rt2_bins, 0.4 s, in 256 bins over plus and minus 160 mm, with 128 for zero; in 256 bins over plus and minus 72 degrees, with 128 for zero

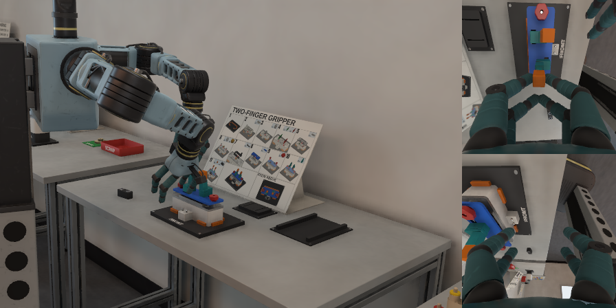R 283 -222 952, -9 49 -86, -95 -29 -7, 73, tips 18 -45 131, 19 45 131, -19 45 131, -19 -45 131. L 382 -85 999, -4 -1 -100, -95 -30 5, 12, tips 18 14 130, 19 -14 130, -19 -6 128, -19 6 128. Base. Camera -195 -1597 1422, 41 88 -25, 91 -42 4

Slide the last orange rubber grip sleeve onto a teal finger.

0 128 128 128 128 128 128 88 128 128 128 128 128 128 128 128 128 128 128 128 129 129 121 130 130 127 255 128 128 128 128 128 128 128 128 128 128 128 128 128 128 128
